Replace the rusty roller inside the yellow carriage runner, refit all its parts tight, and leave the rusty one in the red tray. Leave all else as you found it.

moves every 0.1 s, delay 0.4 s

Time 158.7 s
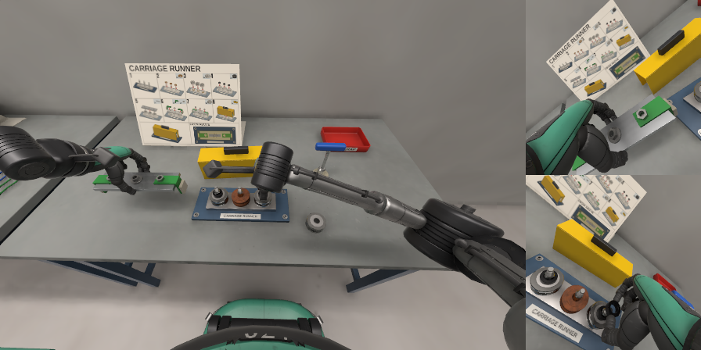C549 R500597323500600501502499600013t517525606i518564608m506544567r490541560l478540554e581574281 L416591325501600501498501400052t515488624i524421625m507421625r490457556l478458551e372532227

R501512499
R500511499
R500510499
R500508500
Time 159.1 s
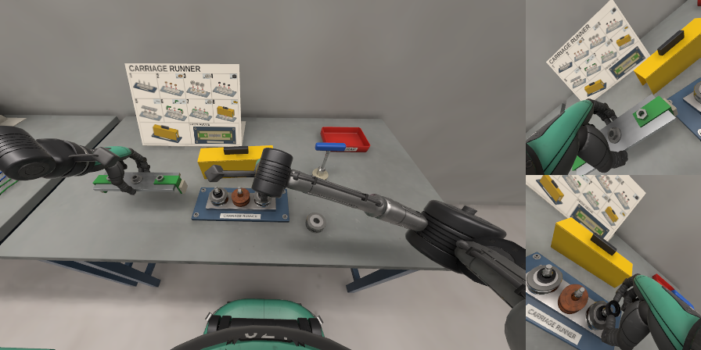C549 R501600324501600504502496600013t517525606i518564608m506544567r490541560l478540554e582575280 L416591325501600501498501400052t515488624i524421625m507421625r490457556l478458551e372532227

R501504500
hold
hold
hold
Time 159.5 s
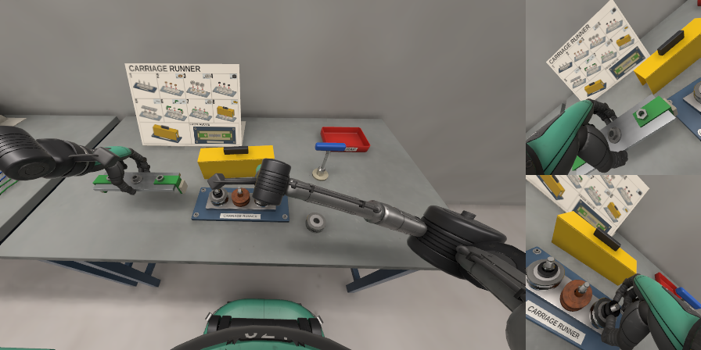C549 R500605324501600504502496600013t517525606i518563608m506544567r490541560l478540554e582577279 L416591325501600501498501400052t515488624i524421625m507421625r490457556l478458551e372532227

Rt499500500i500498500
Rt499500500i500499500
Rt500499500i500501500
Rt500498500i500502500
Rt500497500i500503500
Rt500497500i500503500
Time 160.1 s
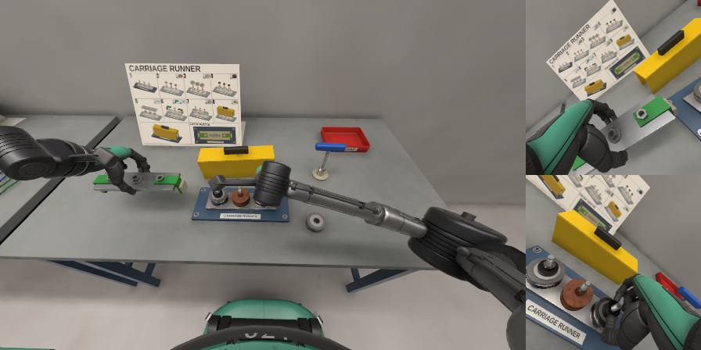C549 R501605324501600504502496600013t518525606i518563608m506544567r490541560l478540554e582577278 L416591325501600501498501400052t515488624i524421625m507421625r490457556l478458551e372532227

Rt499494500i499508500m500500503r500500502l500500502
Rt499497500m500500505r500499504l501499503
Rt499499500m500500505r500499505l501499504
Rm500500504r500499503l501499503
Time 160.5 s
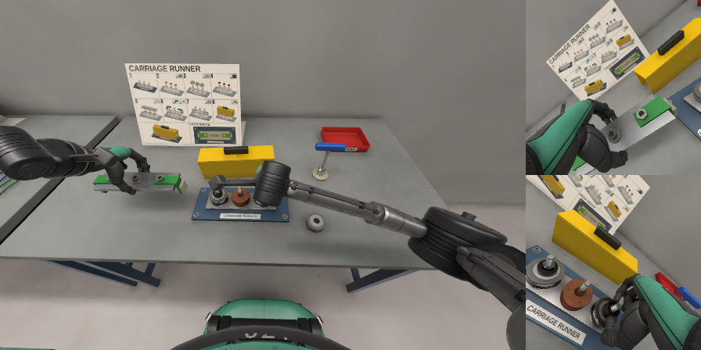C549 R501605324501600504502496600017t517522607i518566608m506544567r490541560l478540554e582577278 L416591325501600501498501400052t515488624i524421625m507421625r490457556l478458551e372532227

R500496499r500500502
R500491499l500500501
R500484500r500500501l500500501
R500477500
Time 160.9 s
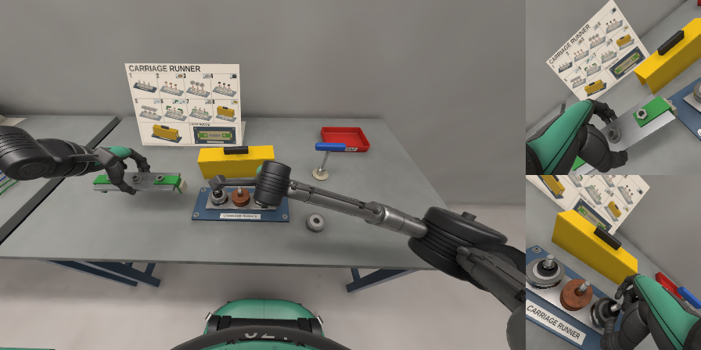C549 R501605324501600504502496600024t516519607i517573608m506543572r490540564l479539558e582577278 L416591325501600501498501400052t515488624i524421625m507421625r490457556l478458551e372532227

R500476500e497491508
R500481499e498492507
R500487499 Lt503470494
R500494499
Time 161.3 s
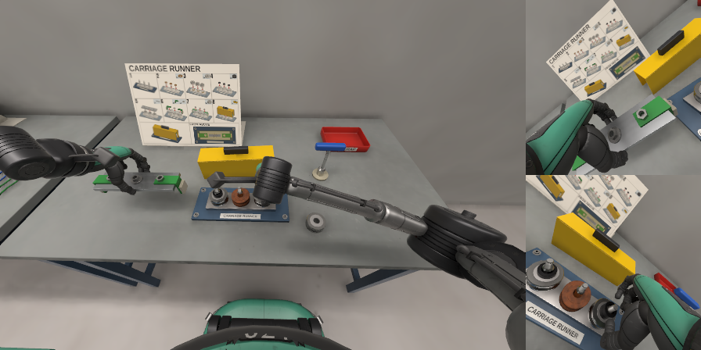C549 R501600324501600504502496600024t516519607i517573608m506543574r490540566l479539559e581575280 L416591325501600501498501400052t515488624i524421625m507421625r490457556l478458551e372532227

hold
hold
Ri500501500
Rt501499504i500504506m500500505
